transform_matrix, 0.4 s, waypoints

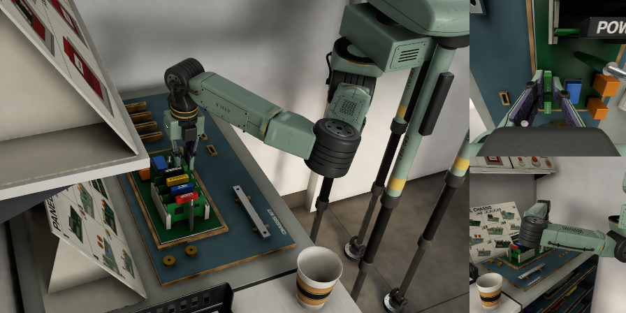R 665 -37 52, 0 0 -100, 100 0 0, 15. Base. Camera 1024 915 932, -36 -68 -64, -91 41 8
matrix: 0.002 1.000 0.001 0.665 1.000 -0.002 0.001 -0.037 0.001 0.001 -1.000 0.052; gripper: 0.015
base: 0.000 0.000 0.000

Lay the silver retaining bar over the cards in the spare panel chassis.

matrix: 0.002 1.000 0.002 0.665 1.000 -0.002 0.001 -0.037 0.001 0.002 -1.000 0.057; gripper: 0.028
